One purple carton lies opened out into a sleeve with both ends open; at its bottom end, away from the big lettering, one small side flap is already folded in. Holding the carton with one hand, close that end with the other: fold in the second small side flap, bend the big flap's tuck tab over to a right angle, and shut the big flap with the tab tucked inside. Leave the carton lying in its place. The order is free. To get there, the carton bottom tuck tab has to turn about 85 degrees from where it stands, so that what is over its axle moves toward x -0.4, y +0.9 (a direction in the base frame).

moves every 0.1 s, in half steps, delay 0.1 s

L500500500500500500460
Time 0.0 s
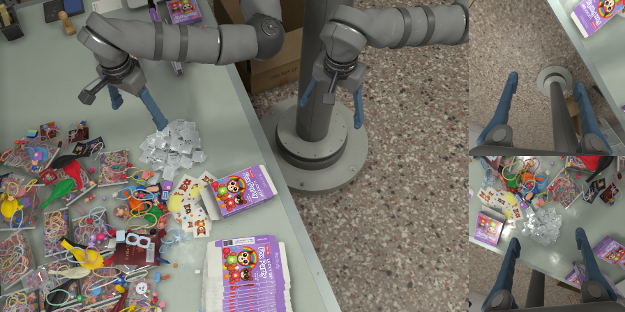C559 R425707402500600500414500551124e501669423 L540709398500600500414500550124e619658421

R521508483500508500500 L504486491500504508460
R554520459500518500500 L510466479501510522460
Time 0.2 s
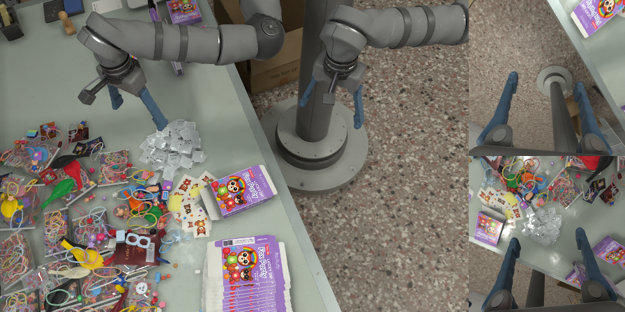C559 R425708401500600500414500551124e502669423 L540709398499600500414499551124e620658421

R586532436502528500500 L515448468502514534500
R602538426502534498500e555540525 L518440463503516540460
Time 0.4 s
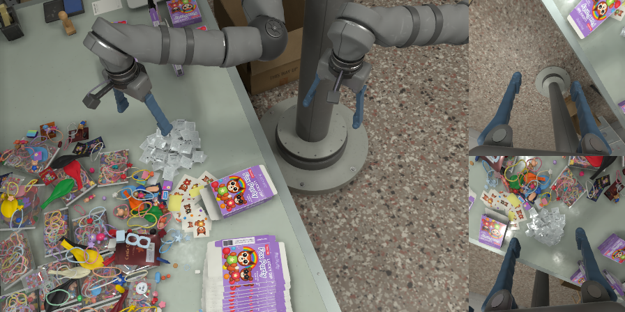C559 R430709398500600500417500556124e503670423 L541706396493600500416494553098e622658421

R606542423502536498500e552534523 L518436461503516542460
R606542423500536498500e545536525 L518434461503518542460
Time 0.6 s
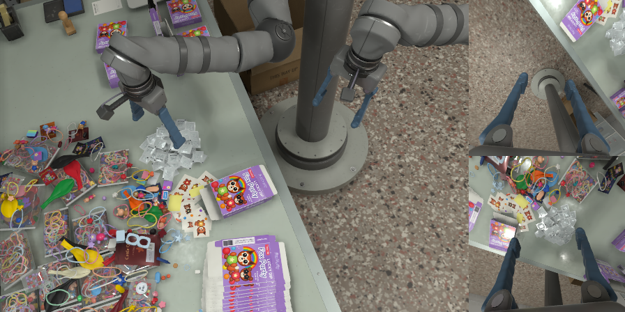C559 R441713390500600501425500566124e510676426 L543699392478598502421481558080e630662423

R604546423500534498500e531544528 L520434461501518543460
R600550424500534498500 L518434461501518543460
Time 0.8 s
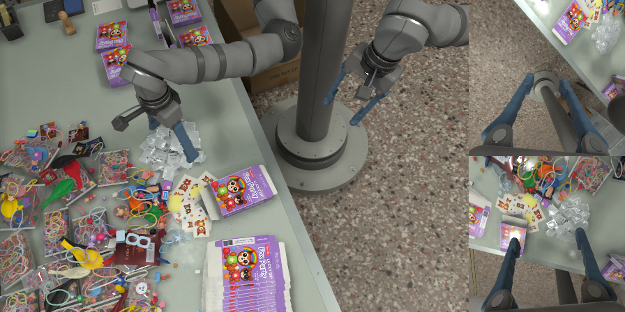C559 R450717383500600501432499573124e513679429 L544694389466594505427471562040e633664424

R598558427500534498500 L520434461501518543470
R595568429500536498500 L520434461501516543500e519524512
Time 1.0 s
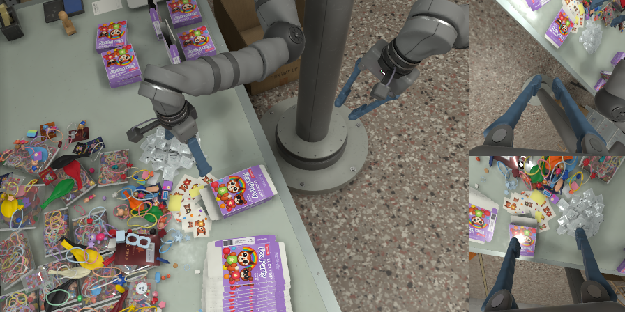C559 R458721377501600502440499580124e514684431 L546688385455589507435462566010e636666425

R588582435500536498500 L520432463501516543500
R581592441499536496500e470554531 L518434463503518542500
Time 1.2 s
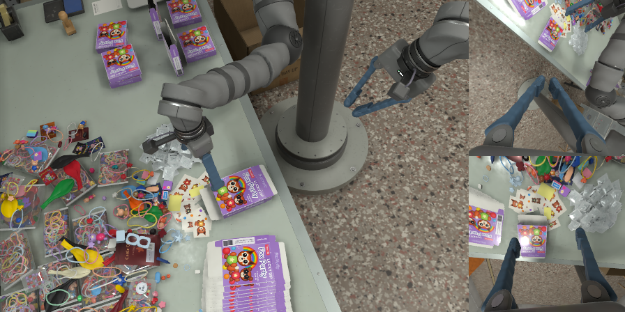C559 R466728371501600502449498586124e512689434 L548682382445583510443454568010e638668426

R562580457497528497500e479536523 L514446470502514534500
R535548474 L508468482
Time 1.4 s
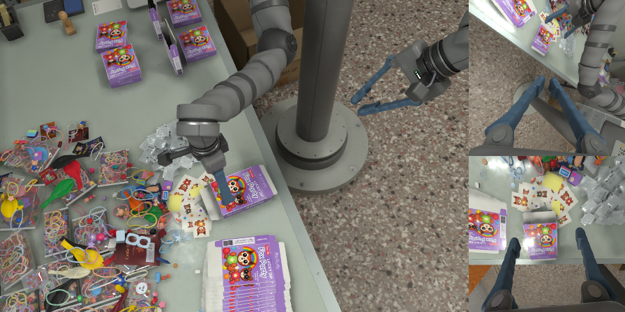C559 R472736367502600503457498590124e509692436 L549677379436576514453447570010e638668427

R514518489
L500498500500500502500
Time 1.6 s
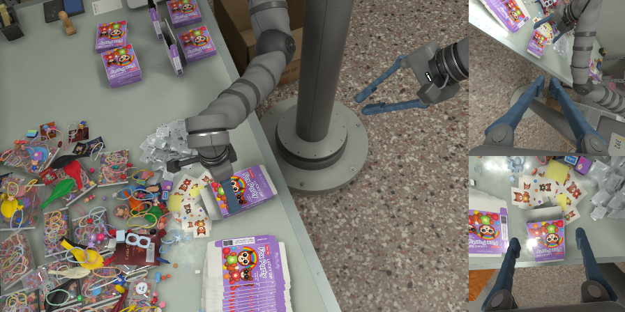C559 R474738365502600502460499592124e509693437 L550675378434573515455446571010e638668427

L500500500
R498500500
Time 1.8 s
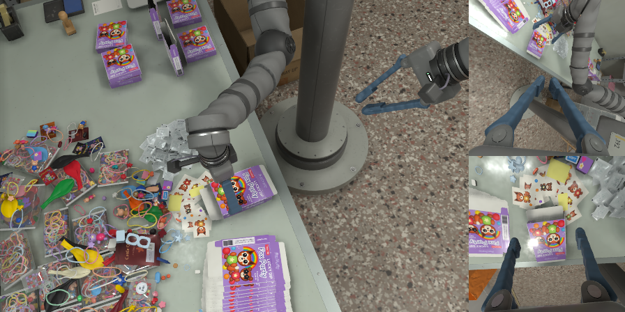C559 R474738365502600501460500592124e509693437 L550675378434573515456445571010e638668427

R498500500500500500500 L500500500
hold
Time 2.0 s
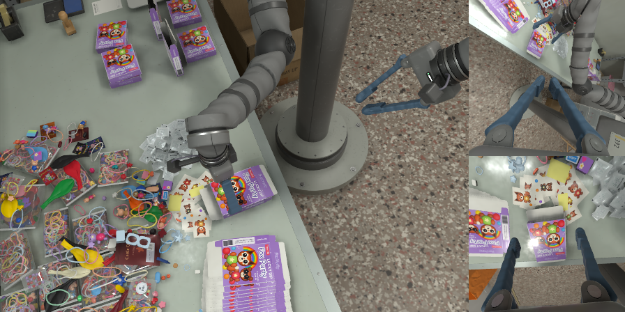C559 R474738365502600501460500592124e509694437 L550675378434573515455445571010e638668427

R500522500
R498556502
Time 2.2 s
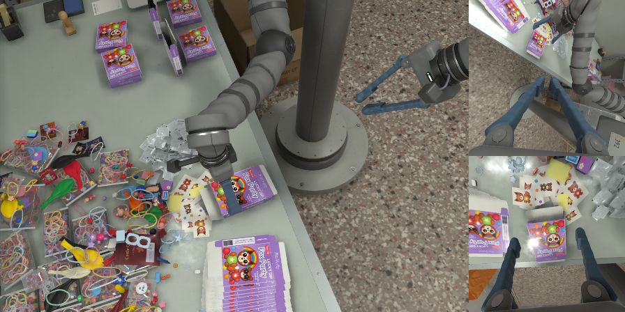C559 R474739365502600501460500592124e509694437 L550675378434573515455445571010e638668427

R498578502
R498574502
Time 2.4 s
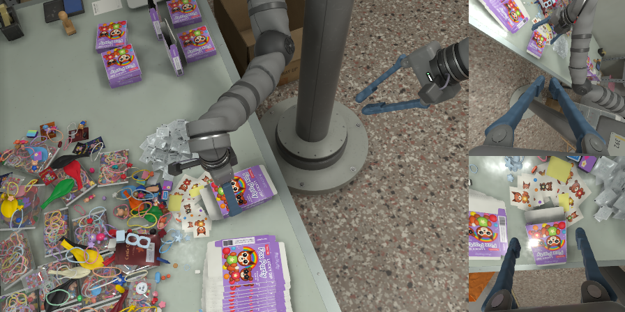C559 R474743366502600501460500592124e509695438 L550675378434573515455445571010e638668427

R500554500
R500532500
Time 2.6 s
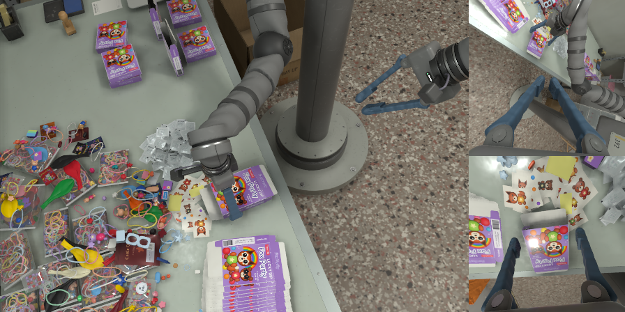C559 R474751366502600502460499592124e508697439 L550675378434573515455445571010e638668427

R500516500
hold
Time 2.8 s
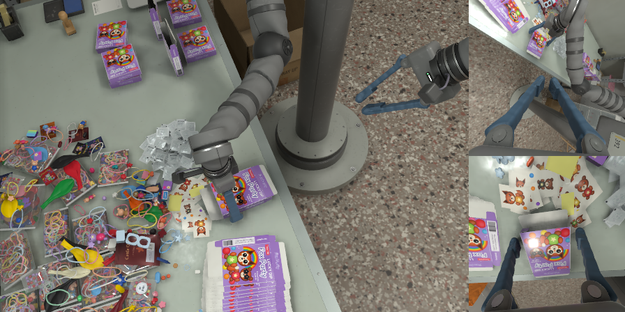C559 R474752366502600501460500592124e508697440 L550676378434573515455445571010e638668427

hold
R500500500500500500464
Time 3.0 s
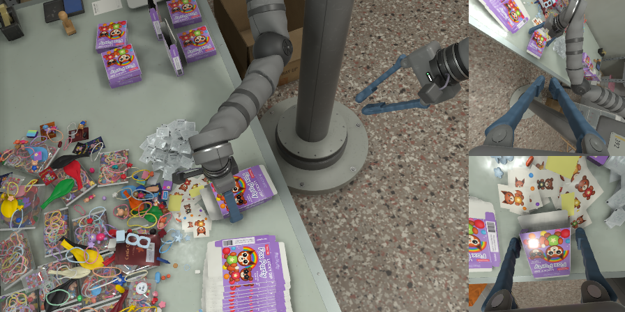C559 R474753366502600501460500592124e508697440 L550675378434573515455445571010e638668427

hold
hold
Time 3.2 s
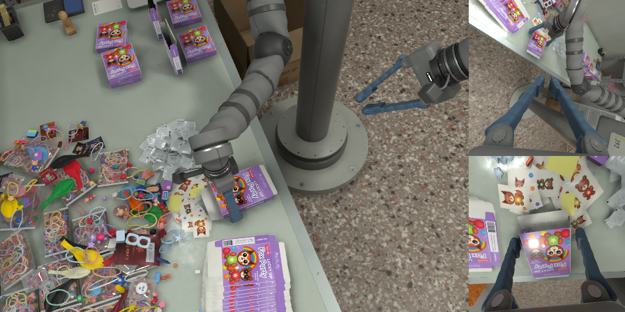C559 R474753366502600501460500592123e508697440 L550675378434573515455445571010e638668427

hold
hold
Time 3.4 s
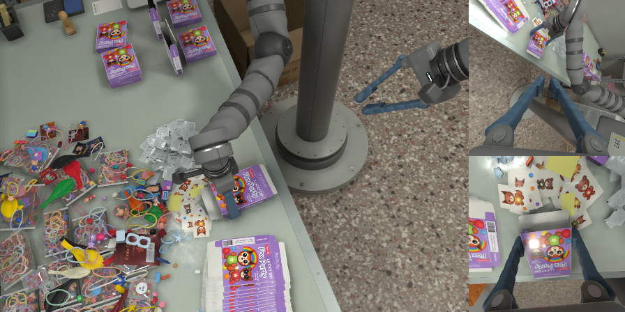C559 R474753366502600501460500592101e508697440 L550675378434573515455445571010e638668427

hold
hold
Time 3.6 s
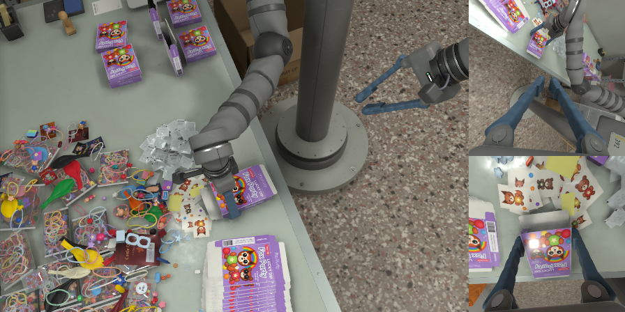C559 R474753366502600501460500592101e508697440 L550675378434573515455445571010e638668427

hold
hold
R500472500497492503500
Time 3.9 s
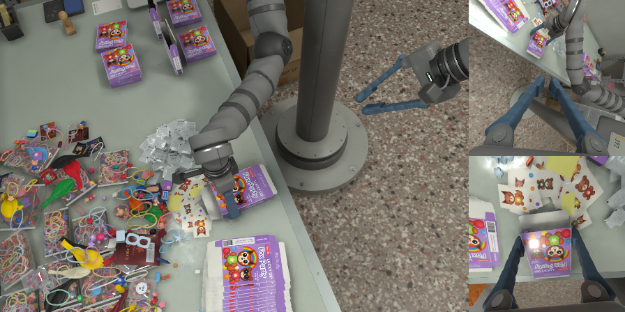C559 R474753366502600501460500592101e508697440 L550675378434573515455445571010e638668427

R500444498493482506500
R500428498492470508500e515502505
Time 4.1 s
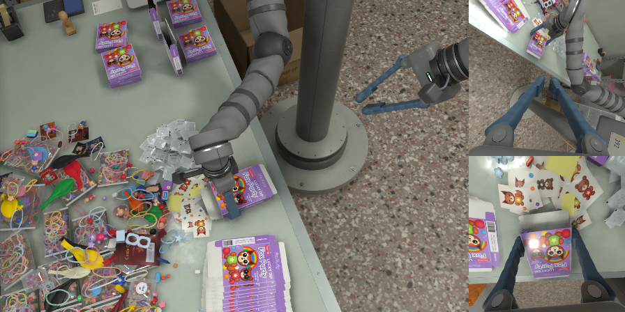C559 R474750366502600500458501591101e509698440 L550676378434573515455445571010e638668427

R500432498490462510500
R500438500490458512500
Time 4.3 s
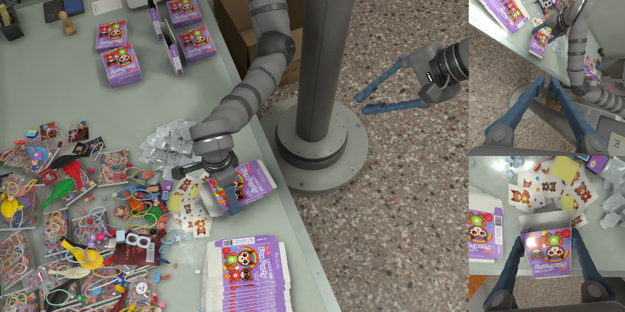C559 R474745366500600498452502588101e510698440 L550675378434573515455445571010e638668427

R504440499489456513500
R510442500489456513500
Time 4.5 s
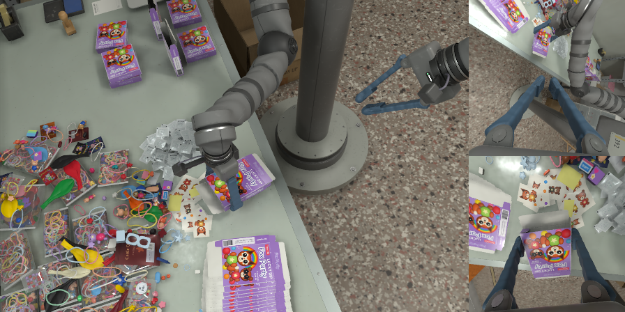C559 R473740365497600494442503581101e511698441 L550675378434573515455445571010e638668427

R516444500489456513500
R524448505489456513500
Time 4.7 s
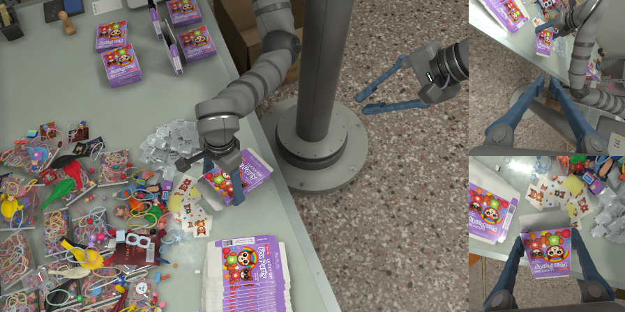C559 R474734365494599489429503570101e515699443 L550675378434573515455445571010e638668427

R530452507487456513500e522518524
R537458508487456513500e509528531
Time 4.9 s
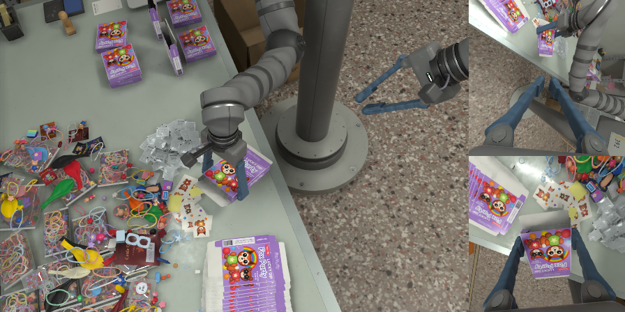C559 R477729366492598484420503560101e518700445 L550675378434573515455445571010e638668427

R541462509489456513500e495534534
R547466510489456513500e491534533
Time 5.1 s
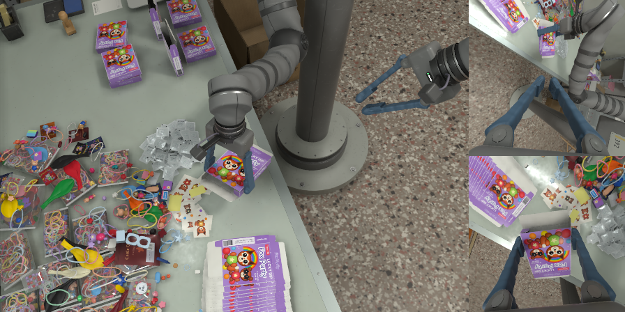C559 R479726366490597480415502552101e518701446 L550675378434573515455445571010e638668427

R549470509488456511500e495532534
R552472511488456511500e485534534
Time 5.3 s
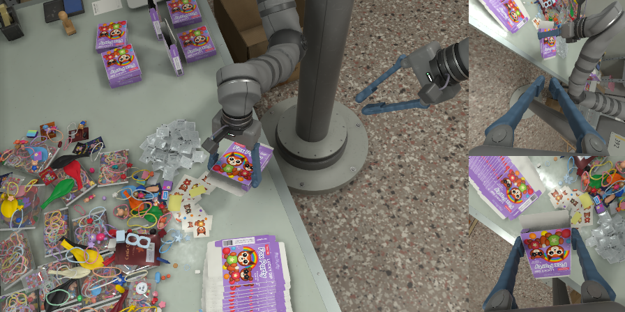C559 R484723367489596474407499538101e517706451 L550675378434573515455445571010e638668427

R554476510488456511500e487532534
R554478512488456511500e493528534
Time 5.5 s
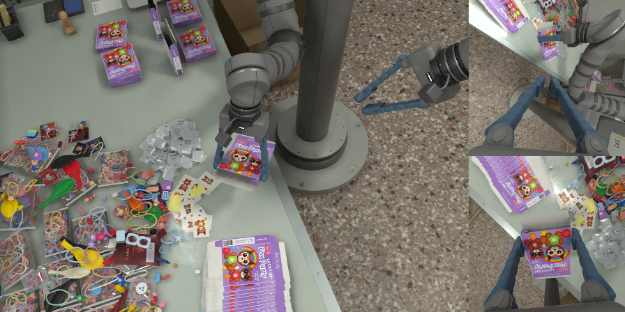C559 R487721368489595470404498528101e517707452 L550675378434573515455445571010e638668427

R554480512488456511500e487528534
R554480512486456511500e475530532
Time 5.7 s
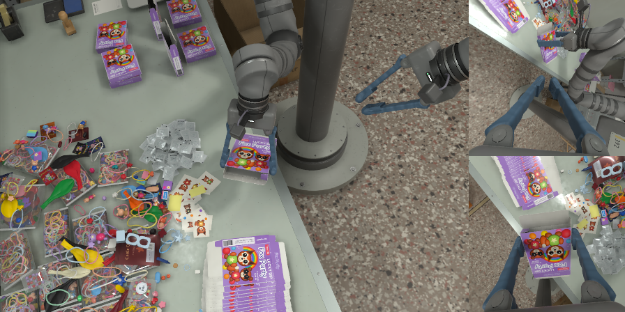C559 R493718369490593464401494513101e516711456 L550675378434573515455445571010e638668427

R556482512487456513500e476528532
R558482512488456511500
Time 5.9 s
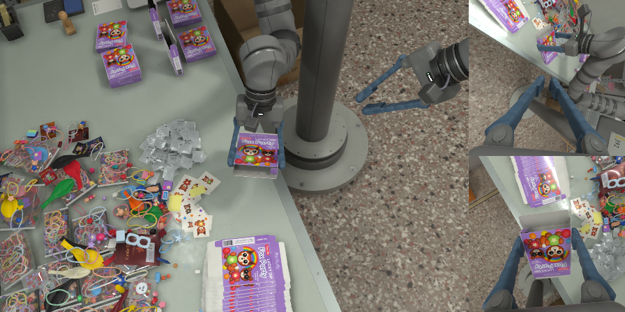C559 R497716370491591459400491500101e513713459 L550675378434573515455445571010e638668427

R558482512488456511500
R556482512488456511500
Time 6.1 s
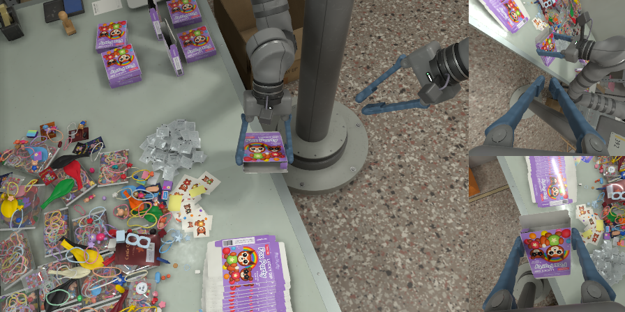C559 R502715371494589455402487488101e513715462 L550675378434573515455445571010e638668427

R556482514487456513500
R556480514487456513500e499514525
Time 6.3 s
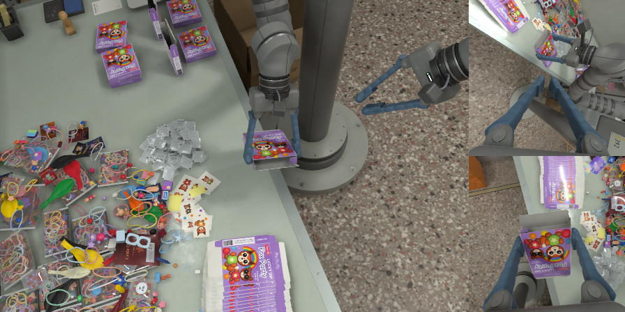C559 R507713373497587451405483476101e514716464 L550675378434573515455445571010e638668427

R556482514487456513500e495514522
R556482512488456511500
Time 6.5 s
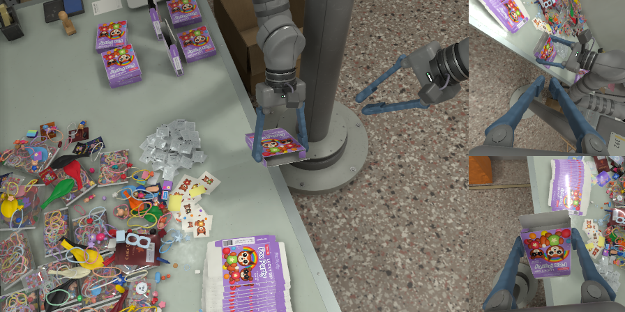C559 R512712374500585447409477464101e514717466 L550675378434573515455445571010e638668427

R556482512488456511500 L498504500
R556480512486456511500 L481530498
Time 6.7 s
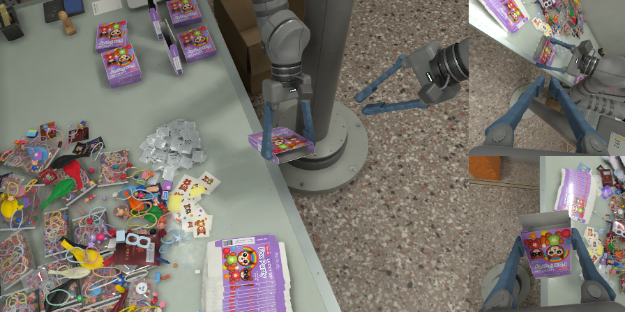C559 R515711375503584445414474456101e513718467 L550675378434573515455445571010e638668427

R556480514487456513500 L463556498
R558482513486456511500e490508510 L452572498
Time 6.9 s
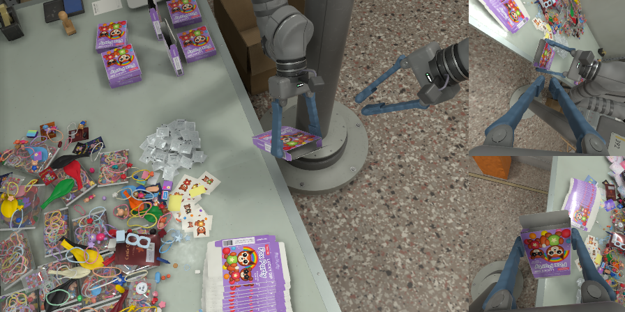C559 R521708376508581442423468444101e513719469 L548678378434573515455445571010e636670427

R554484512488458511500e487506507 L453572500
R539488510492470508500 L457564501
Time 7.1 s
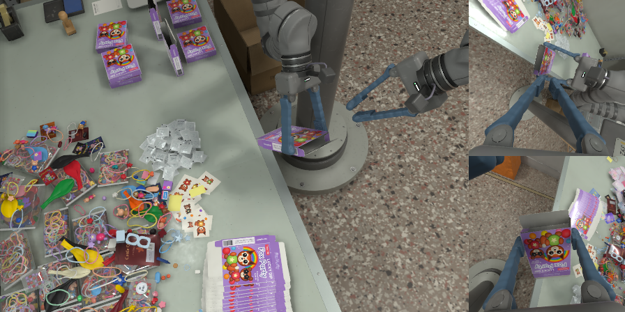C559 R526707377513579440432463437101e512720470 L544684378434573515456445571010e633674428

L461554501
L467544501
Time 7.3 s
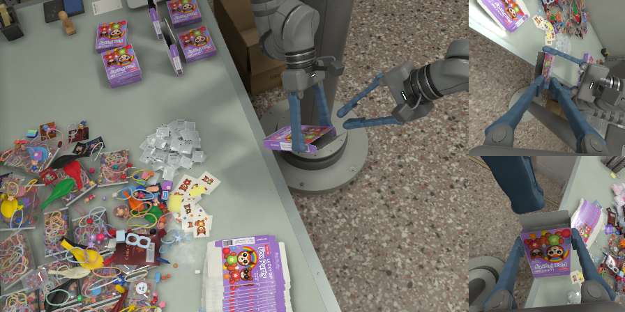C559 R529706378516578439439459432101e512720470 L540690378434573515456445571010e630677429

L476536501
L484524502
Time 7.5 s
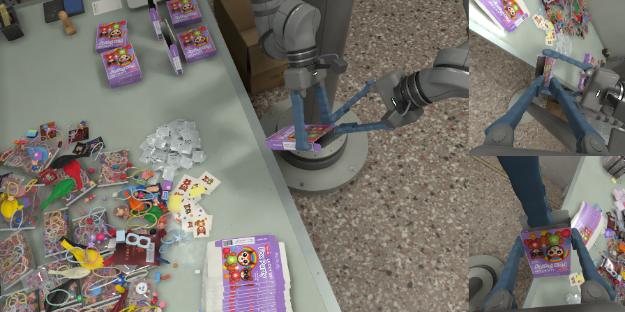C559 R530706378516578439440459431101e512720470 L538693378434573515456445571010e628679429

hold
hold
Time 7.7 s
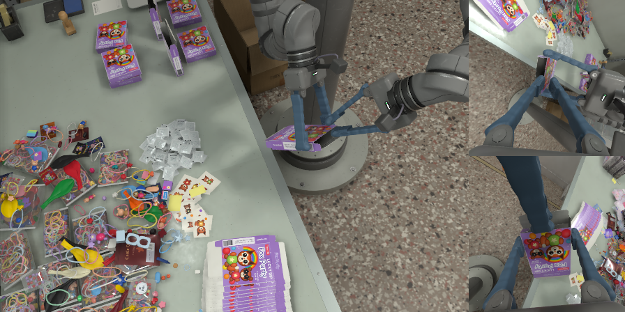C559 R530706378516578439440459431101e512720470 L536695378434573515455445571010e627680429

hold
hold
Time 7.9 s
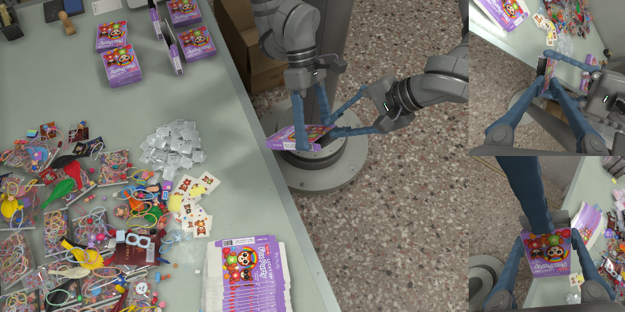C559 R530706378516578439440459431101e512720470 L536696379434573515455445571010e627680430

L495500479502504498500
L491500459501506496500
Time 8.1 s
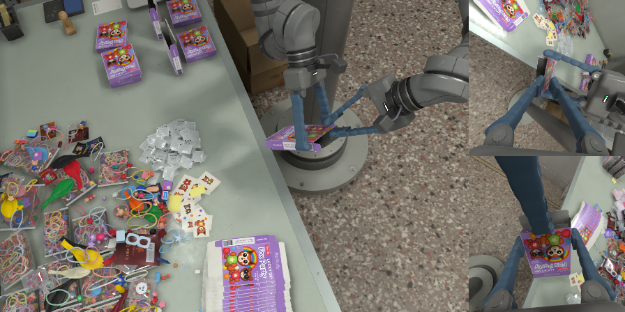C559 R530706378516578439440459431101e512720470 L536696378434573515456445571010e627679429

L479498441501506496500e435454474
L469494437
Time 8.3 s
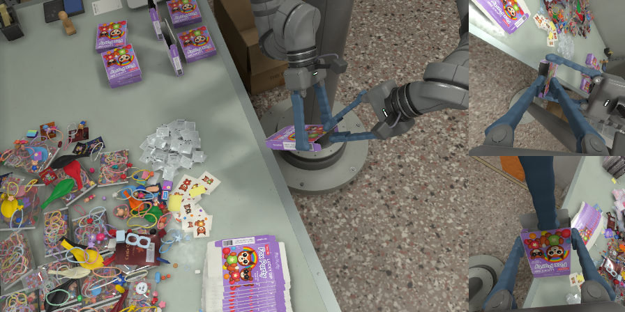C559 R530706378516578439440459431101e512720470 L535696373435574517457445572010e622675427

L459484437
L452476443
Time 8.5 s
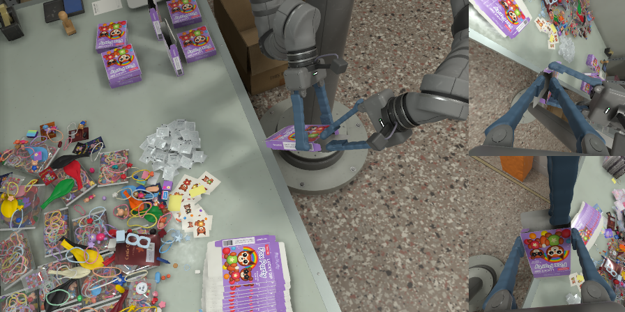C559 R530706378516578439440459431101e512720470 L532695368435574518457445572010e615670425

L452476460
L456482479
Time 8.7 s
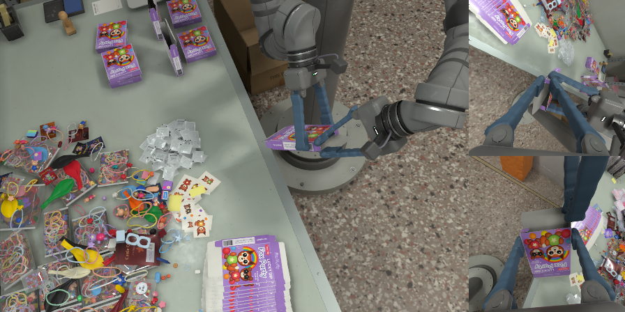C559 R530706378516578439440459431101e512720470 L528693364436574518457445572010e608664423

L467492497
L480502511
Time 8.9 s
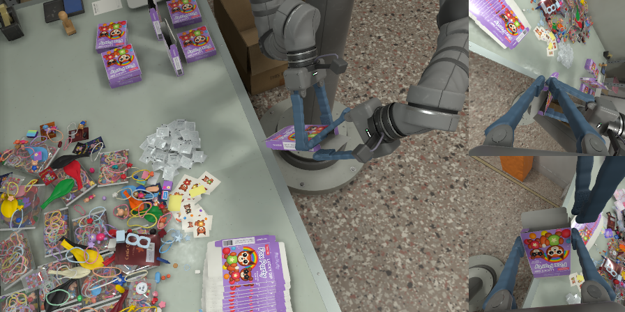C559 R530706378516578439440459431101e512720470 L524692363436574518457445572010e605662423

L496510519
L510516526
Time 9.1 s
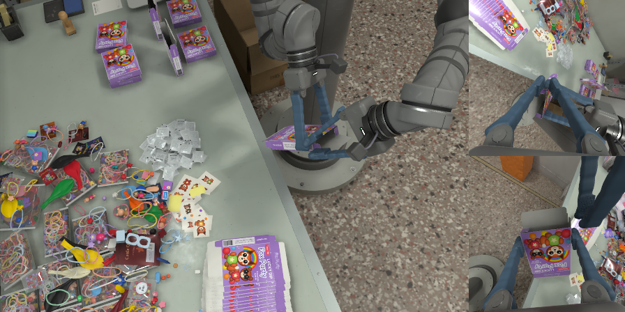C559 R530706378516578439440459431101e512720470 L523692364436575517456446572010e606664423

L519518529
L523518530
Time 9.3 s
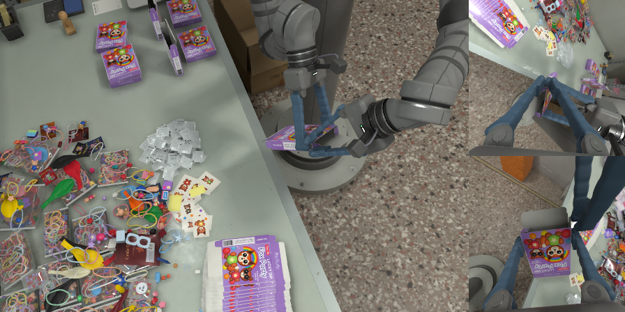C559 R530706378517578439440459431101e512720470 L525694367436575517456446572010e609668424

L523518528
L520516526
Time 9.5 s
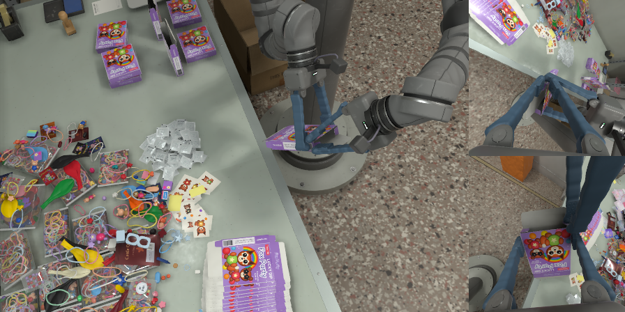C559 R530706378517578439440459431101e512720470 L527695369436575517456446572010e613671425

L513510520
L511506512500500500514
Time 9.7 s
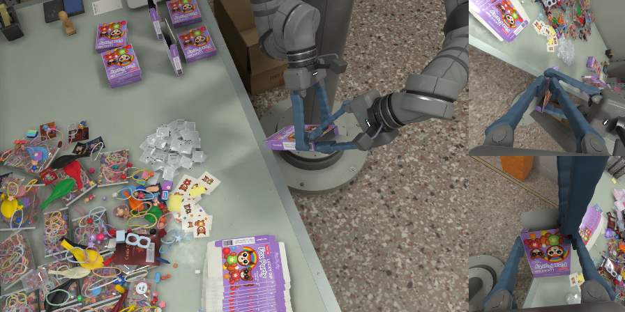C559 R530706378517578439440459431101e512720470 L528696371436575517456446572010e615673426

L519498504498500498500
L534492498497498495500
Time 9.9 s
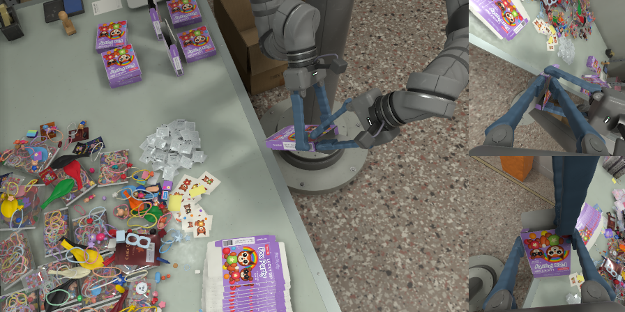C559 R530706378516578439440459431101e512720470 L529696372436575516456446572010e616674426

L551490497494496491500
L557496497492494490500
